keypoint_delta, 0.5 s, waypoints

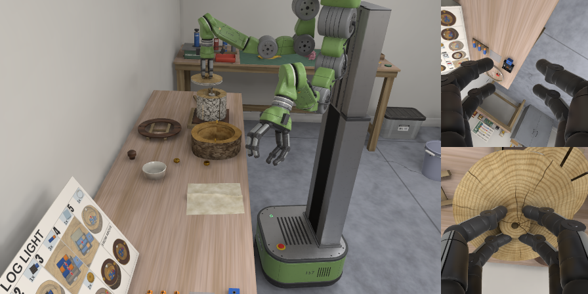R -55 555 1770, -1 100 0, 13 0 -99, 16, tips 19 -15 146, 18 17 146, -18 12 145, -18 -11 145. L 142 527 914, -32 81 -49, 85 47 22, 51, tips 18 33 147, 18 -33 147, -18 -33 147, -18 33 147. Base. Camera 779, 1 48 88, 100 -3 0

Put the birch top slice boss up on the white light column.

R525504450503500484499500513t499523489i502467482m502477488r502523488 L500500500505502500497498498t500500500i500500500m500500500r500500500 B500500500
